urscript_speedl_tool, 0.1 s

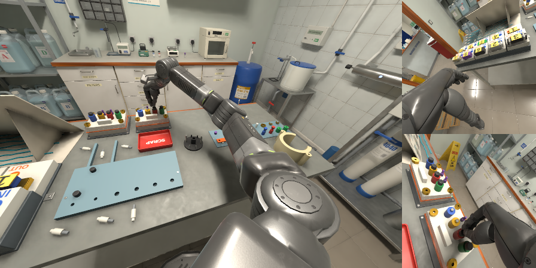R -218 353 615, -3 100 2, -82 -3 57, 0, tips 14 43 124, 24 51 126, 6 53 125, -10 42 60, -22 40 54. L -512 145 -328, 0 100 0, 74 0 -67, 96, tips 15 12 123, 21 -106 124, 4 -106 125, -13 -107 122, -28 -104 102. Base. Head -48 38. Camera 475, 5 66 75, 100 -8 0

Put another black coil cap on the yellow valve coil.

speedl(in_tool([0.013, 0.000, -0.006, 0.00, 0.00, 0.00]), a=5) # right
rq_move(255) # right
set_thumb([0.000, 0.000, 0.000]) # right
set_index([0.000, 0.000, 0.000]) # right
set_middle([0.000, 0.000, 0.000]) # right
set_ring([0.000, 0.000, 0.000]) # right
set_little([0.000, 0.000, 0.000]) # right
speedl(in_tool([0.000, 0.000, 0.000, 0.00, 0.00, 0.00]), a=5) # left
rq_move(0) # left
set_thumb([0.000, 0.000, 0.000]) # left
set_index([0.000, 0.000, 0.000]) # left
set_middle([0.000, 0.000, 0.000]) # left
set_ring([0.000, 0.000, 0.000]) # left
set_little([0.000, 0.000, 0.000]) # left
set_base([0.000, 0.000, 0.00])
set_head([0.00, 0.00])
